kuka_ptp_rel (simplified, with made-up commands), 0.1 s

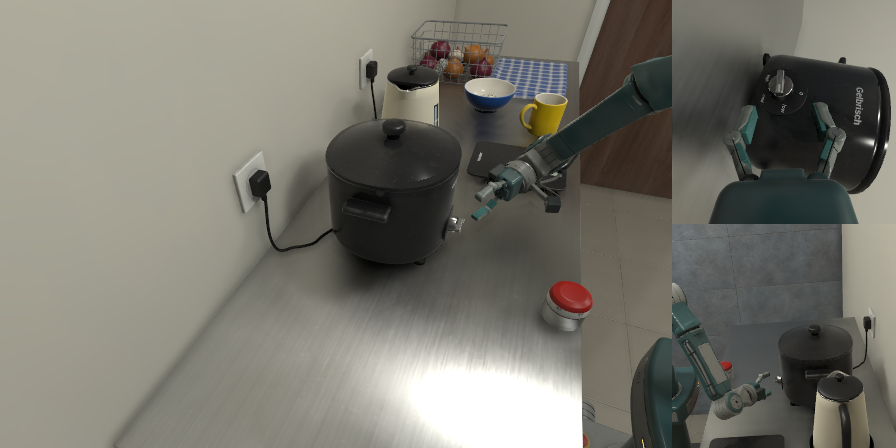R joints 46 36 108 72 87 -63, 463 -182 69, 52 82 -22, 0 26 97, 52. Camera 439 478 572, 35 -67 -66, -91 -41 -6

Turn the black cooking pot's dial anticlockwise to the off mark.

PTP_REL {A1 -1.18, A2 0.31, A3 0.28, A4 1.01, A5 -0.80, A6 -0.33}
GRIP(48.5)
